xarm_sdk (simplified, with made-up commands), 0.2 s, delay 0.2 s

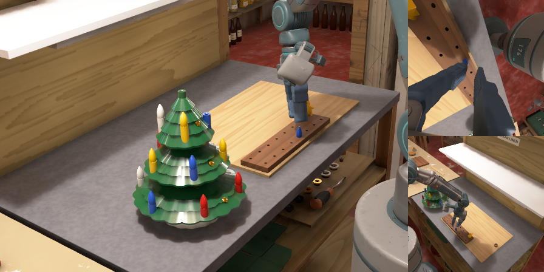R 442 -61 86, -24 12 -96, -86 43 26, 20. Camera -447 891 690, 72 -53 -45, -61 -79 -6
arm.set_servo_cartesian([441.8, -61.1, 85.8, 164.6, 0.0, -116.4])
arm.set_gripper_position(185)

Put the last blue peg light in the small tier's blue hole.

arm.set_servo_cartesian([447.4, -81.2, 69.8, 165.1, -0.3, -120.2])
